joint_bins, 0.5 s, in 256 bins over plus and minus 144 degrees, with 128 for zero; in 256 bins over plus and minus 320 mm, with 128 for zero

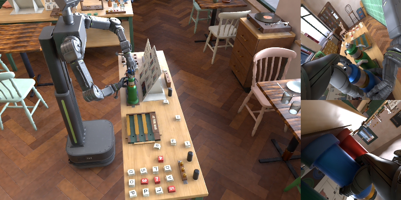R joints 20 34 -84 89 -99 -44 45, 438 -38 111, 100 -1 0, 1 100 0, 64, tips 13 2 104, 17 78 105, 3 78 105, -11 79 102, -24 79 90. L joints 68 30 -93 108 57 -47 18, 437 -36 218, 0 -1 -100, -39 92 -1, 70, tips 13 2 105, 20 -81 106, 5 -81 105, -8 -33 54, -18 -33 48. Torso joints 864. Base. Camera 414 -1614 1312, 8 74 -66, 99 -12 -1

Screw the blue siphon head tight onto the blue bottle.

128 128 128 128 128 128 128 154 128 128 128 128 128 128 128 128 128 128 128 128 128 129 128 124 135 131 134 122 138 129 223 128 128 128 128 128 128 128 128 128 128 128 128 128 128 128 128 128 128 128
